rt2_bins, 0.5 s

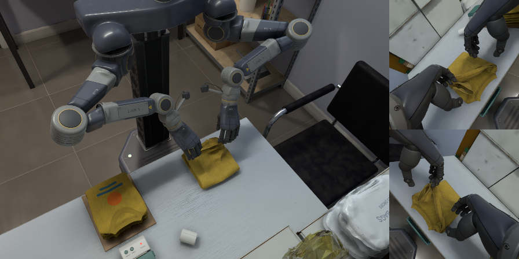R 357 -67 93, -8 10 -99, 94 35 -4, 43, tips 14 18 124, 21 76 125, 4 76 125, -13 77 122, -27 79 109. L 362 71 93, -8 -9 -99, -91 41 3, 44, tips 15 -18 125, 21 -76 125, 4 -76 126, -13 -77 121, -27 -79 109. Base. Camera 875 -441 1070, -48 36 -80, 52 85 7

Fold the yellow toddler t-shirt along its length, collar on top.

0 128 128 128 128 128 128 139 128 128 128 128 128 128 128 128 128 128 128 128 128 128 128 121 129 127 132 134 128 138 128 128 128 128 128 128 128 128 128 128 128 128 128 128 128 128 128 128
